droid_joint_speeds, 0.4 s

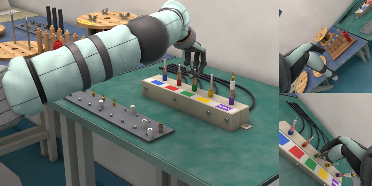R joints 111 44 -93 64 -118 65 -146, 724 -132 102, 2 0 -100, 100 0 2, 3, tips 12 31 105, 21 47 106, 5 46 102. L joints -14 93 74 107 140 -122 61, 371 467 290, 0 0 -100, -100 0 0, 81, tips 13 10 103, 18 -89 104, 3 -90 105. Torso joints 164. Base. Camera -186 -946 544, 61 70 -38, 75 -66 -2

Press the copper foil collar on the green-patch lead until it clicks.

[0.00, 0.00, 0.00, 0.00, 0.00, 0.00, 0.00, 0.96, 0.000, 0.000, 0.000, -0.002, 0.001, -0.002, -0.001, 0.002, 0.003, 0.00, 0.00, 0.00, 0.00, 0.00, 0.00, 0.00, 0.00, 0.000, 0.000, 0.000, 0.000, 0.000, 0.000, 0.000, 0.000, 0.000, -0.001, 0.000, 0.000, 0.000]
